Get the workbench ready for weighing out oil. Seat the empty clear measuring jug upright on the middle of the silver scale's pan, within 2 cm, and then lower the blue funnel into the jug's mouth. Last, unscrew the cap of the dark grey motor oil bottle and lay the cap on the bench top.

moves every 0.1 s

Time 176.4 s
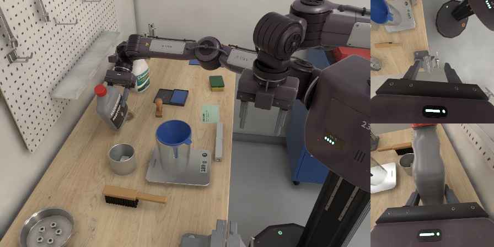C540 R432680488479566428404500528056e523626490 L541615379500600500594500466064e627559366

hold
hold
R507495498
R507495497 L504500499
hold
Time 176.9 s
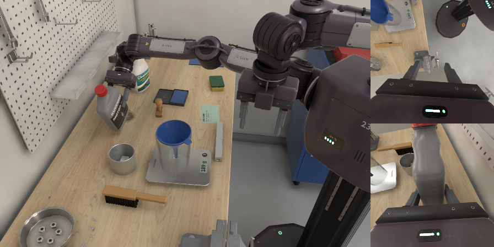C540 R432680487479566428404500529056e523625490 L541615379500600500594500466064e627559366

R506495498 L504499500
hold
hold
R504500488498503501500
R503505476498505501500
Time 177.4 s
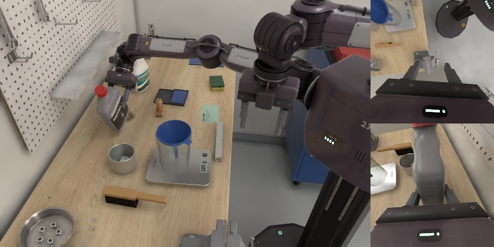C540 R432681486477566428405500530056e524624492 L542615379500600500594500466064e628559366

R504506473499504500500
R504506478499503500500
R505506489498502501500
R506505501496501502500
R506503508495500502500
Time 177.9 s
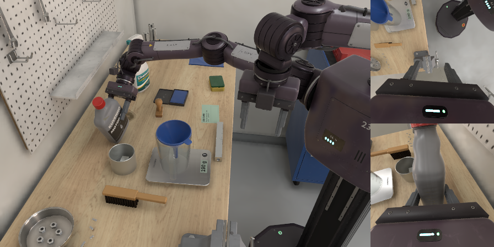C540 R433686477473564428406500535056e529625499 L542615379500600500594500466064e628559366

R507503510495500502500
R507504510496500502500
R507506511496501501500
R507507511497500501500
R507507511497500501500
